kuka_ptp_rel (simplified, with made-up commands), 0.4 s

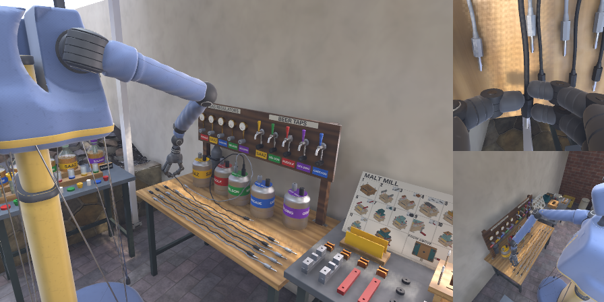R joints 73 0 -121 78 -45 -4 -8, 634 229 94, -7 21 -98, -100 5 8, 5, tips 0 -16 159, 15 7 161, -15 14 161. Torso joints 938. Base. Camera -209 -1355 845, 61 73 -31, 77 -63 2

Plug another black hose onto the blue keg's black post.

PTP_REL {A1 0.54, A2 8.98, A3 6.04, A4 13.16, A5 -4.15, A6 -12.73, A7 25.73}
GRIP(0.0)
SET_thumb({thumb_x 0.0, thumb_y 0.9, thumb_z 0.2})
SET_index({index_x 0.0, index_y -1.1, index_z -0.5})
SET_middle({middle_x 0.0, middle_y -1.0, middle_z -0.1})
